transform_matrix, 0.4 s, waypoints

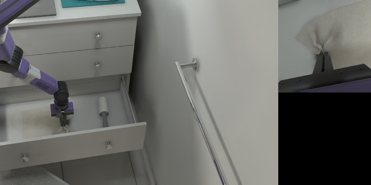R 572 -52 358, 0 0 -100, -68 73 0, 3. Camera -413 -937 2180, 58 28 -76, 52 -85 9
matrix: -0.731 -0.683 -0.001 0.572 -0.683 0.731 -0.002 -0.052 0.002 -0.001 -1.000 0.358; gripper: 0.003

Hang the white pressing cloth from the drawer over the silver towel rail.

matrix: -0.731 -0.683 0.000 0.571 -0.683 0.731 -0.003 -0.052 0.002 -0.003 -1.000 0.400; gripper: 0.000
